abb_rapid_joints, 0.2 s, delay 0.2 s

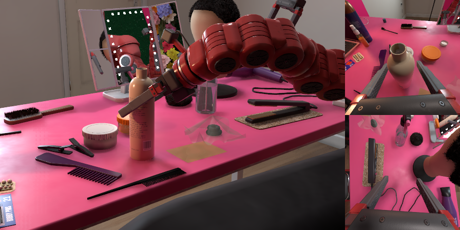R joints 33 23 -35 15 -8 -40 124, 662 42 964, 19 38 -90, 98 -16 14, 80. L joints 83 9 -28 24 -12 -30 128, 544 639 865, 74 32 -59, 39 -92 0, 80. Torso joints 597. Camera -158 1105 1111, 74 -60 -30, -62 -78 2
T_ROB_R: MoveAbsJ [32.5,22.8,-34.6,14.9,-8.0,-39.6,123.8], vmax, fine, tool0;
T_ROB_R: g_MoveTo 80.0;
T_ROB_L: MoveAbsJ [83.2,9.1,-28.3,23.6,-12.0,-29.7,128.4], vmax, fine, tool0;
T_ROB_L: g_MoveTo 79.9;
Set_torso [596.8];

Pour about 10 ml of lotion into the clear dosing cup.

T_ROB_L: MoveAbsJ [81.2,8.8,-28.3,25.5,-12.9,-31.6,127.2], vmax, fine, tool0;
